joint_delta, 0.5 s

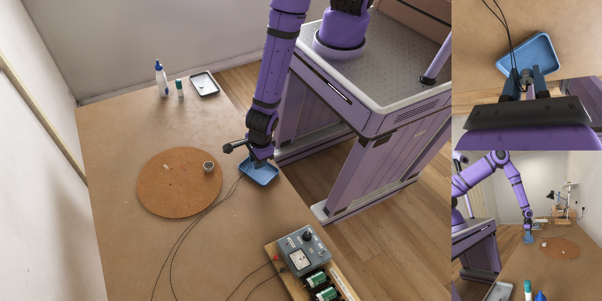R joints -28 54 1 110 -3 16 32, 721 198 63, 0 0 -100, 0 -100 0, 24. Camera 1042 681 810, -25 -59 -77, -91 42 -2

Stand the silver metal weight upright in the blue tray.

R495537497497502466502494
